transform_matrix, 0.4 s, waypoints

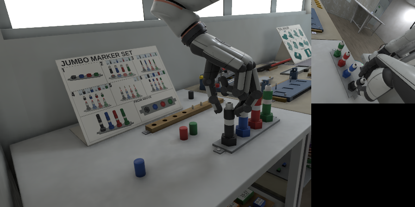R 460 178 964, 0 2 -100, -73 -69 -1, 29, tips 21 42 177, 34 91 178, 9 92 178, -14 57 93, -30 56 85. Base. Camera 60 553 1167, 87 -37 -32, -42 -90 -10
matrix: 0.686 -0.727 -0.003 0.460 -0.727 -0.686 0.019 0.178 -0.016 -0.011 -1.000 0.964; gripper: 0.029; thumb: 0.021 0.042 0.177; index: 0.034 0.091 0.178; middle: 0.009 0.092 0.178; ring: -0.014 0.057 0.093; little: -0.030 0.056 0.085
base: 0.000 0.000 0.000

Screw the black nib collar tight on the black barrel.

matrix: 0.996 0.092 -0.007 0.458 0.092 -0.996 -0.006 0.177 -0.008 0.006 -1.000 0.966; gripper: 0.028; thumb: 0.021 0.041 0.177; middle: 0.009 0.092 0.177; ring: -0.014 0.057 0.094
